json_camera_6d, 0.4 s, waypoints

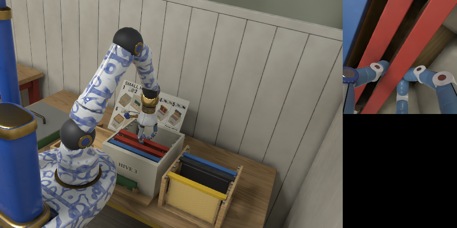R -123 115 1380, -15 86 48, 41 -39 83, 17, tips 0 -25 147, 8 9 142, -7 9 143. Base. Camera 1714, 14 -86 -49
{"arm": {"position": [-0.123, 0.115, 1.380], "rotation": [-0.900, -0.323, 0.294, 0.409, -0.388, 0.826], "gripper": 0.017, "thumb": [0.000, -0.025, 0.147], "index": [0.008, 0.009, 0.142], "middle": [-0.007, 0.009, 0.143]}, "base": [0.000, 0.000, 0.000]}

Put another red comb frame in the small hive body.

{"arm": {"position": [-0.124, 0.124, 1.384], "rotation": [-0.899, -0.323, 0.294, 0.410, -0.389, 0.825], "gripper": 0.002, "thumb": [0.000, -0.012, 0.141], "index": [0.004, 0.002, 0.139], "middle": [-0.003, 0.001, 0.139]}, "base": [0.000, 0.000, 0.000]}
